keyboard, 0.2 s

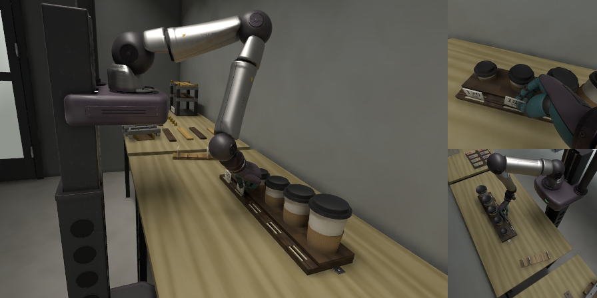R 95 394 846, -11 88 46, 96 -2 28, 0, tips 15 41 124, 24 53 126, 6 54 125, -11 43 56, -22 41 51. Base. Camera 448, 2 30 95, 100 -7 0

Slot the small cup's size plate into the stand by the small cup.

> d1 f2 s1 k1 l1
